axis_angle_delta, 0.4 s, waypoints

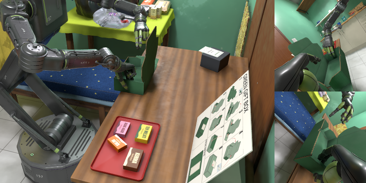R 519 -125 845, 34 0 -94, 10 99 4, 27, tips 15 24 124, 24 66 125, 7 67 125, -10 41 61, -22 40 55. L 493 139 913, 16 -50 -85, -26 81 -53, 96, tips 15 12 123, 24 -106 124, 6 -107 126, -10 -40 67, -21 -39 60. Base. Camera 872 -1246 1615, -22 79 -57, 96 28 2

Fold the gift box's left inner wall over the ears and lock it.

right position: -0.8 0.4 4.9; rotation: 0.27 0.76 -0.59 12.8; gripper: 4.9; thumb: 0.0 -1.2 0.0; index: 0.0 1.6 0.0; middle: -0.1 1.5 0.0; ring: 0.0 -0.1 0.4; little: 0.0 0.0 0.4
left position: 0.0 0.0 0.0; thumb: 0.0 0.0 0.0; index: 0.0 0.0 0.0; middle: 0.0 0.0 0.0; ring: 0.0 -0.1 0.0; little: 0.0 0.0 0.0
base: 0.0 0.0 0.0
